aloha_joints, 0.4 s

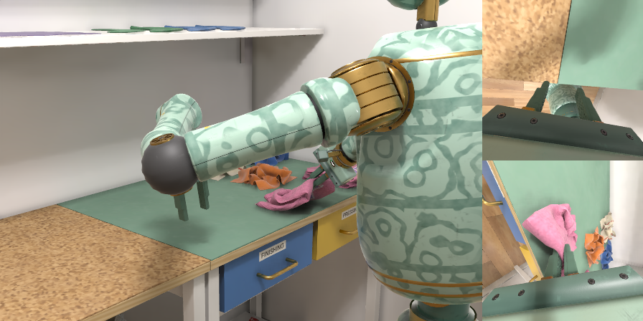R joints 85 53 -116 135 35 -93 41, 453 -209 877, 74 -1 -68, 68 0 74, 7. L joints 69 49 -65 106 114 -108 84, 472 217 910, 0 -18 -98, -5 -98 18, 51. Torso joints 308. Base. Camera -367 1055 1312, 63 -74 -24, -76 -64 0
[1.206, 0.864, -1.135, 1.858, 1.983, -1.886, 1.458, 0.46, 1.479, 0.922, -2.023, 2.352, 0.619, -1.618, 0.719, 0.06, 0.308, 0.000, 0.000, 0.000]

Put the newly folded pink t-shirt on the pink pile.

[1.205, 0.864, -1.135, 1.857, 1.982, -1.884, 1.457, 0.46, 1.669, 0.936, -1.949, 2.319, 0.983, -1.517, 0.517, 0.07, 0.309, 0.000, 0.000, 0.000]
